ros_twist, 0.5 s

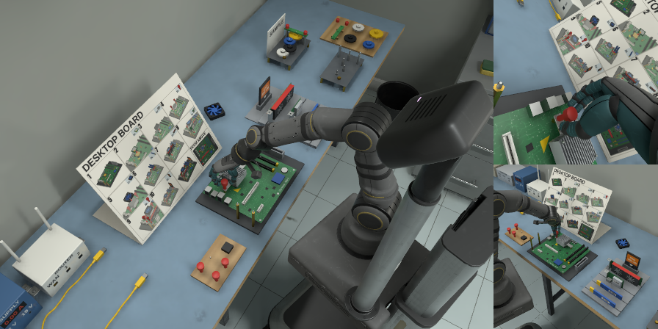R 443 184 74, -1 -2 -100, 70 71 -2, 25, tips 13 20 105, 20 58 106, 5 58 106. Base. Camera -167 651 1157, 45 -41 -79, -67 -74 0

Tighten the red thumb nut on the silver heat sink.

twist: {linear: {x: -0.001, y: 0.000, z: 0.000}, angular: {x: 0.01, y: 0.00, z: 2.03}}
gripper: {position: 0.026}
thumb: {thumb_x: 0.000, thumb_y: 0.000, thumb_z: 0.000}
index: {index_x: 0.000, index_y: 0.000, index_z: 0.000}
middle: {middle_x: 0.000, middle_y: 0.000, middle_z: 0.000}
cmd_vel: {linear: {x: 0.000, y: 0.000}, angular: {z: 0.000}}
